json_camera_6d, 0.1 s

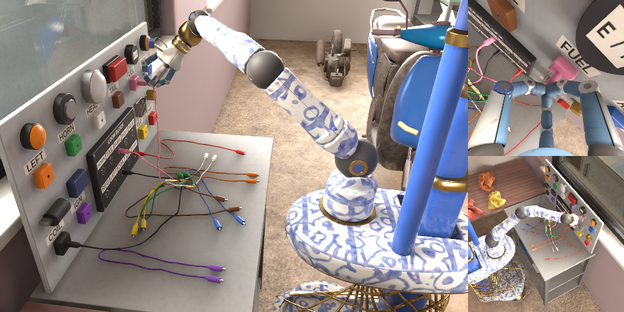R -272 -227 1294, -67 71 22, -18 -44 88, 0, tips 0 -8 132, 7 3 130, -6 6 132. Base. Camera 742, 1 -86 -51
{"arm": {"position": [-0.272, -0.227, 1.294], "rotation": [-0.719, -0.551, -0.424, -0.178, -0.443, 0.879], "gripper": 0.000, "thumb": [0.000, -0.008, 0.132], "index": [0.007, 0.003, 0.130], "middle": [-0.006, 0.006, 0.132]}, "base": [0.000, 0.000, 0.000]}

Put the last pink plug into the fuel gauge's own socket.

{"arm": {"position": [-0.270, -0.228, 1.294], "rotation": [-0.719, -0.551, -0.424, -0.177, -0.443, 0.879], "gripper": 0.015, "thumb": [0.000, -0.015, 0.132], "index": [0.013, 0.007, 0.132], "middle": [-0.014, 0.008, 0.132]}, "base": [0.000, 0.000, 0.000]}
